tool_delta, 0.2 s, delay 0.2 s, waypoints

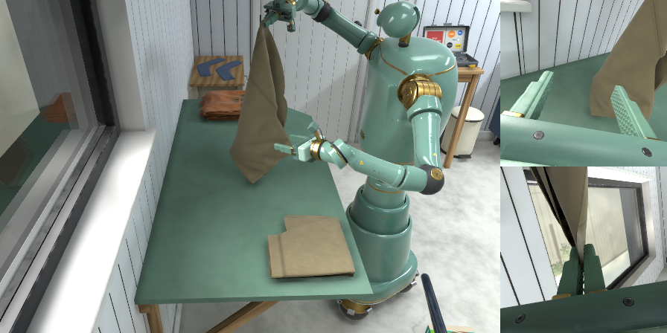R 53 386 1509, -59 25 -76, 79 1 -61, 4. L 119 689 1190, -72 19 67, 68 1 73, 71. Base. Camera 1039, 0 55 83, 100 0 0

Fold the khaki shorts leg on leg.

R500501499500500500502 L500500499499500500500 B500500500
